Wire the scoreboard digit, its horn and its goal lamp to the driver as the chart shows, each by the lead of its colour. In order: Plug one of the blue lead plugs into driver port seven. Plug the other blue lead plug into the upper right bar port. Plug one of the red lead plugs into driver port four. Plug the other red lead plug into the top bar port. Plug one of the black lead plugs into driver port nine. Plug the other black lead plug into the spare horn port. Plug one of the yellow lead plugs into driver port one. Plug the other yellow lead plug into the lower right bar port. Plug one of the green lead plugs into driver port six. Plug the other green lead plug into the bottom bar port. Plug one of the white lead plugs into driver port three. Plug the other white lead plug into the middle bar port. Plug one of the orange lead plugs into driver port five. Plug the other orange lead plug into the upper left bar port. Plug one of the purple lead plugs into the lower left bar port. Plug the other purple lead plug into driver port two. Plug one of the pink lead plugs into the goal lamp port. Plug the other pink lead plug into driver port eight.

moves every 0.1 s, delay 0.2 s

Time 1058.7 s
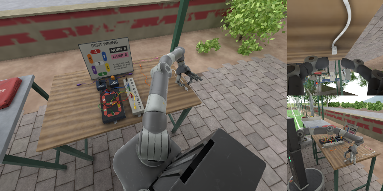C553 R596685410529570435595489529025t500475658i530625656m500523660r470625657e529615371 E460553

R503512494
R503513496
R502512497
R501509498
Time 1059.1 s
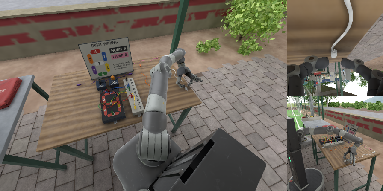C553 R597689408529570435595489529025t500475658i530625656m500523660r470625657e528616371 E459553

R500504500
hold
hold
Rt500505500m500495500
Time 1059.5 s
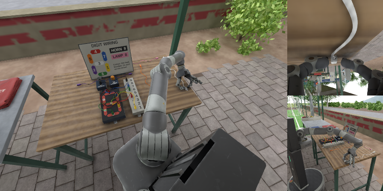C553 R598692407528570435595489530025t500475657i530625656m500523660r470625657e529617371 E459553

hold
Rm500495500
Rt500503501m500495500
Rt500503501m500495500
Rm500495500
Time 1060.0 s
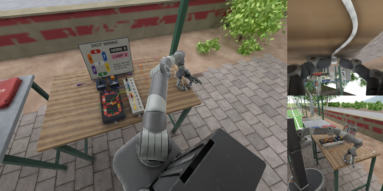C553 R598692407528570435595489530016t500479657i530625656m500518660r470625657e528617371 E459553

Rt500504500m500495500
Rt500503498i500498502m500493496r500498501
Rt500512492i500493506m500479486r500493506
Rt500520486i500493506m500468475r500493506
Rt500522485i500492506m500467473r500492506
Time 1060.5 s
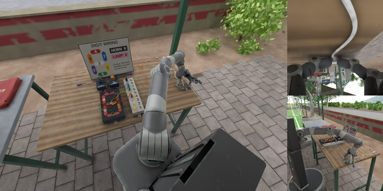C553 R598692407528570435595489530009t500481658i530624657m500514660r470623658e529617371 E459553

Rt500523486i500492506m500465474r500492506
Rt500520488i500492506m500469478r500492506
Rt500517490i500492505m500473482r500492505
Rt500516491i500492505m500474483r500492505
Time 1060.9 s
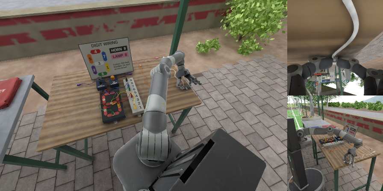C553 R598692407528570435595489530007t500482657i530614665m500513659r470614665e528617371 E459553

Ri500515488r500516488
Ri500517487r500517488
Ri500516487r500516487
hold
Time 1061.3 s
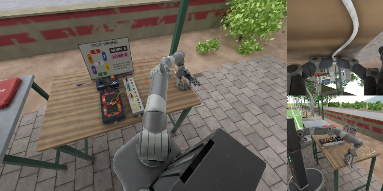C553 R598692407529570435595489530007t500482657i530616664m500513659r470616664e528617371 E459553

hold
hold
hold
hold
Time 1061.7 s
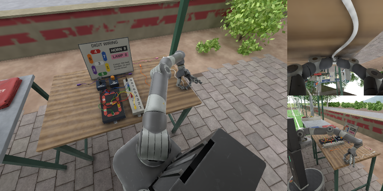C553 R598692407529570435595489530007t500482657i530626655m500513659r470626655e528617371 E459553

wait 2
R498488506
R495475513501498501500
R492462519505491502500
R489454521507484503500e466452496
R485447521509478505500e457442492
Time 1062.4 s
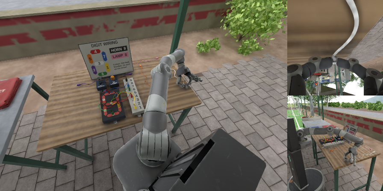C553 R596685411530572437594489532007t500482657i530626655m500513659r470626655e526611371 E460553

R484446518510476506500
R483452507509477506500
R481463495507478506500e464438470
R480472487507480507500e466446467
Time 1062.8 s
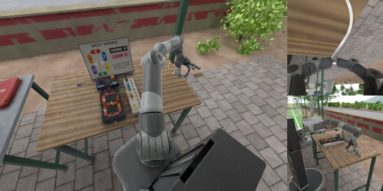C553 R590662420541582460579490560007t500482657i530626655m500513659r470626655e509583364 E459553

R481486478506481507500e473451464
R483500470505481507500e483452460
R481505468504481508500
R473504470504479510500
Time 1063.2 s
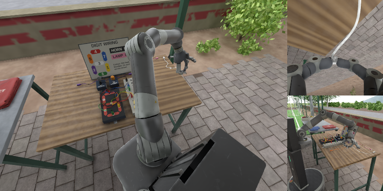C553 R582653414541589482557490581007t500482657i530626655m500513659r470626655e497560347 E460553

R465502473504476511500
R460500478503473512500
R456498483502472514500
R456496488500473514500
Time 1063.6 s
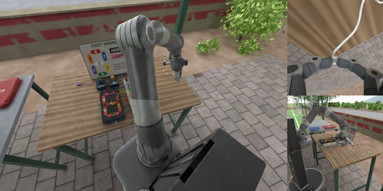C553 R568655402530595502526490596007t500482657i530626655m500513659r470626655e500541325 E459553

R456495492498473514500
R455494496497472514500
R455494498496472515500
R455493500494473514500
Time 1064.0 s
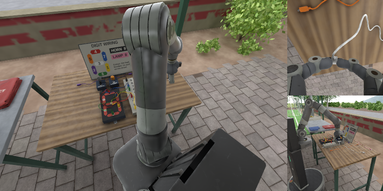C553 R547653397507599510485491598007t500482657i530626655m500513659r470626655e507533312 E460553

R455493501493472513500
R454494501491472513500
R454494499490472512500
R453494496489472510500
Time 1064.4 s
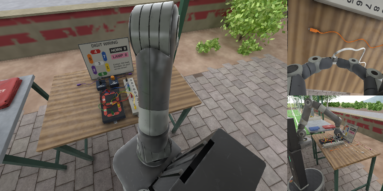C553 R526650396485599500445492583007t500482657i530626655m500513659r470626655e509535315 E460553

R452494492488473509500
R454495486487473508500
R458497480487474507500
R465498472487475505500
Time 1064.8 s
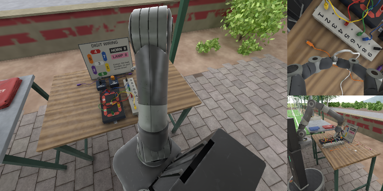C553 R505647393477594475416493553007t500482657i530626655m500513659r470626655e506539323 E460553

R472500464487476503500
R483503455487476502500
R491507449486475501500
R494517452486477500500e486504503
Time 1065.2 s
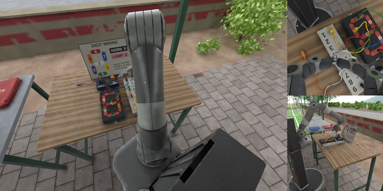C553 R491646378486586451402494518007t500482657i530626655m500513659r470626655e502540324 E459553

R493527460487479499500
R492534479490482498500
R492536498492485497500
R492530509495490498500
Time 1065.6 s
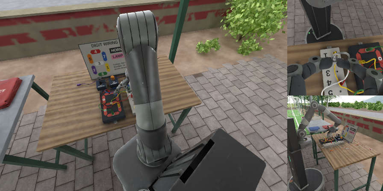C553 R488655359506575435402494483007t500482657i530626655m500513659r470626655e496543329 E459553

R494523511497495499500
R497512506499498500500
R499504502
hold
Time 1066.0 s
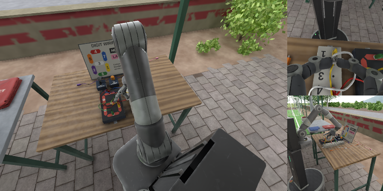C553 R485667362517570431405495471007t500482657i530626655m500513659r470626655e491552338 E459553

hold
hold
R500500500
hold
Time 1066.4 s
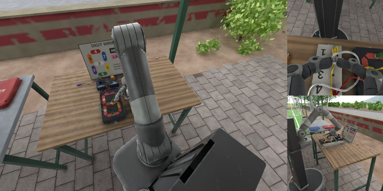C553 R485667362517570431405494471007t500482657i530626655m500513659r470626655e491552338 E459553

R499501501
R497504505
R495507509
R494510512
R494513512
R495514510
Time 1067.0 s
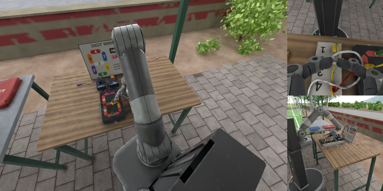C553 R483669365517570431405494471007t500482657i530626655m500513659r470626655e489556342 E459553

R497513507
R498511504
R499508502
hold
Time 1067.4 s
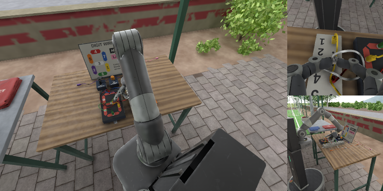C553 R481675369517570431405494471007t500482657i530626655m500513659r470626655e488561346 E459553

R502501501
R510500504
R517500507
R518500509
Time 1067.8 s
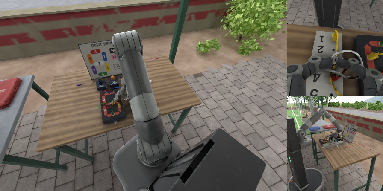C553 R482677369517570431405494471007t500482657i530626655m500513659r470626655e489561347 E459553

R515500507
R507500504
R498500500
R485500493
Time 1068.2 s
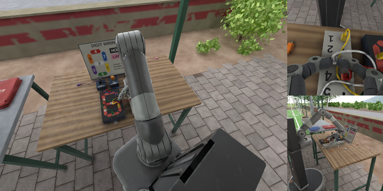C553 R489677372517570431405494471007t500482657i530626655m500513659r470626655e491562348 E460553

R478499490
R484499493
R493500497
R499503499500500500500
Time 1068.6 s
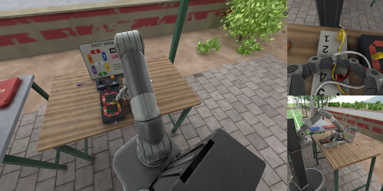C553 R483677370517570431405494471007t500482657i530626655m500513659r470626655e489561346 E459553

R500505499
R500507499
R501508499
R500509499
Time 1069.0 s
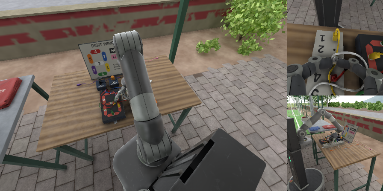C553 R482678369517571431405495471007t500482657i530627655m500513659r470626655e488562347 E460553

R500509499
R501508498
hold
hold
